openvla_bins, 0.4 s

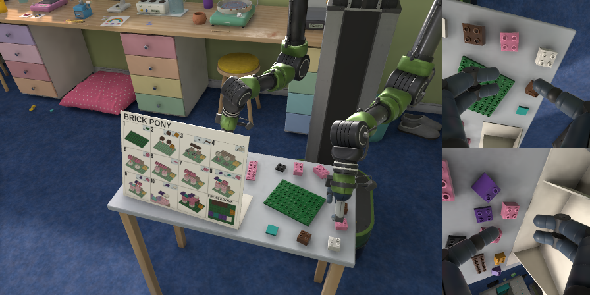R 3 19 1159, -19 95 26, 1 26 -96, 43, tips 0 -31 130, 12 30 131, -12 30 131. L 319 181 945, 2 76 65, -19 65 -74, 42, tips 0 30 130, 12 -29 130, -12 -29 130. Base. Camera 848, -5 -76 -65

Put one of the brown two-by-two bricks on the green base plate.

106 117 141 180 84 83 87 128 128 128 128 128 128 128 128 128 83 151 122 128 175 161 87 128 128 128 128 128 128 128 128 128 128 128 128
